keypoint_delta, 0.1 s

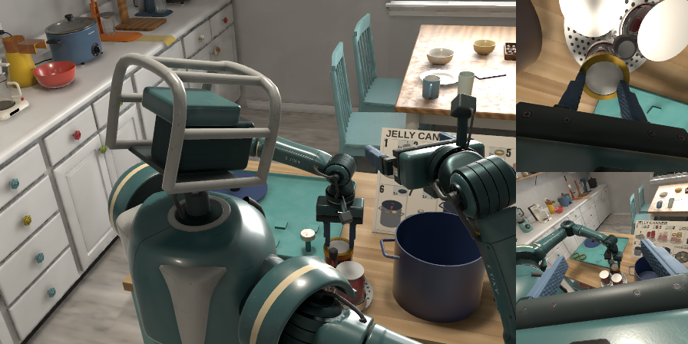R 198 422 766, -19 23 95, 98 -1 20, 110. L 137 883 1137, -1 100 0, -98 -1 20, 48. Base. Camera 1876, -4 51 86, 100 8 0

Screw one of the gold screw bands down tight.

R500501501 L499503500498500502506500499 B500500500
